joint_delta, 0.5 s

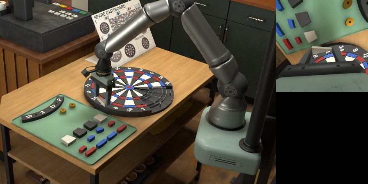R joints 5 35 10 101 -8 45 -47, 566 29 79, 0 0 -100, 83 -55 0, 68. Torso joints 489. Base. Camera 75 1518 1029, 19 -84 -50, -96 -26 7

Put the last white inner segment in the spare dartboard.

R662442533610478454247490 B500500500
